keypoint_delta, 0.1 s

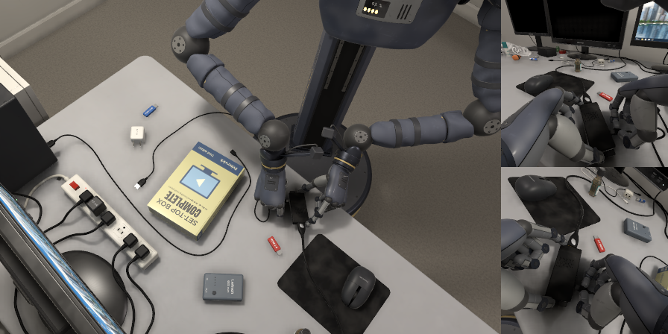R 154 1023 452, 24 96 14, -20 19 -96, 0, tips 17 36 107, 21 55 107, 7 45 63, -10 43 56, -22 42 51. L 214 1004 432, -63 74 -23, -11 21 97, 61, tips 16 5 124, 15 -97 125, 7 -45 63, -10 -43 56, -22 -42 51. Base. Camera 1028, 6 88 48, 100 -7 0

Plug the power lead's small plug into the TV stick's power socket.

R500500500502499503500501495t502513493i500490494m500500500r500500500l500500500 L499501500503498485499503514t499467500i502532500m500500500r500500500l500500500 B500500500
